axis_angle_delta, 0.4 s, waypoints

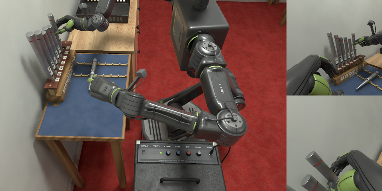R 664 -103 1045, 88 34 -32, 37 -93 1, 17, tips 14 31 124, 23 63 125, 6 63 125, -10 43 55, -22 42 51. L 442 275 1054, 14 -62 -77, -82 36 -44, 36, tips 15 -21 124, 24 -73 125, 6 -72 126, -10 -40 66, -21 -39 59. Base. Camera 356 858 1717, -8 -61 -79, -99 11 1

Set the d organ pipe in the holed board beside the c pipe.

right position: 0.0 -0.1 -4.0; rotation: 0.61 -0.76 -0.22 0.2; gripper: 0.2; thumb: 0.1 1.9 -0.7; index: -0.2 -1.0 -0.3; middle: 0.0 -1.0 -0.4; ring: 0.0 0.0 0.0; little: 0.0 0.0 0.0
left position: 0.0 0.0 0.0; rotation: -0.52 -0.04 0.85 0.3; gripper: 3.6; thumb: 0.0 0.0 0.0; ring: 0.0 0.0 0.0; little: 0.0 -0.1 -0.1
base: 0.0 0.0 0.0
